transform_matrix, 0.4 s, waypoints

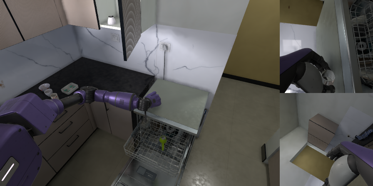R 651 -106 1442, 12 98 17, 99 -13 2, 168, tips 26 -19 216, 37 182 218, 7 183 219, -22 184 213, -49 181 180. L 656 963 879, -35 64 -68, -88 -47 1, 57, tips 26 -40 218, 41 -121 219, 11 -124 220, -18 -75 98, -39 -73 89. Camera 680 -138 1949, -8 76 -65, 100 8 -2
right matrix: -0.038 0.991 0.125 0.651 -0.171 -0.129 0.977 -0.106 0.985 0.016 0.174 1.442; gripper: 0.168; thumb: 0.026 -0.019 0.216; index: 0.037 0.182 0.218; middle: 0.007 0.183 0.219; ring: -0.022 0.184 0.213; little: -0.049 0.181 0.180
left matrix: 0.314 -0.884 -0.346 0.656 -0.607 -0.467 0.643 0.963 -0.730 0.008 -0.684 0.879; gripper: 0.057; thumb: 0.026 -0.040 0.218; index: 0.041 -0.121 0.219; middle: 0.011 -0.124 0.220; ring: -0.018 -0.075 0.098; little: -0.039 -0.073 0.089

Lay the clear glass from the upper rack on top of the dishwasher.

right matrix: -0.039 0.991 0.125 0.652 -0.170 -0.130 0.977 -0.106 0.985 0.017 0.174 1.442; thumb: 0.026 -0.018 0.216
left matrix: 0.318 -0.883 -0.345 0.657 -0.614 -0.469 0.635 0.962 -0.722 0.010 -0.692 0.874; gripper: 0.075; thumb: 0.027 -0.027 0.218; index: 0.041 -0.136 0.220; middle: 0.011 -0.136 0.220; ring: -0.018 -0.071 0.103; little: -0.038 -0.070 0.095
